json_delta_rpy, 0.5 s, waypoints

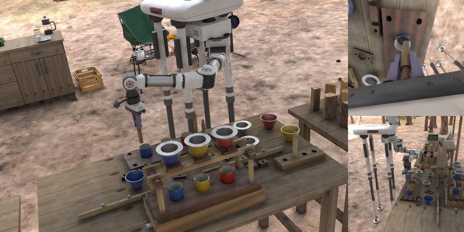R 370 -608 196, 0 0 -100, -99 -10 0, 19. Base. Camera 1856 -1211 1010, -79 43 -45, 52 84 -12

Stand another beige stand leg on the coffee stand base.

{"arm": {"position": {"x": -56.5, "y": -50.5, "z": -41.8}, "rotation": {"roll": -0.3, "pitch": -0.1, "yaw": -2.8}, "grip": 0.09}}
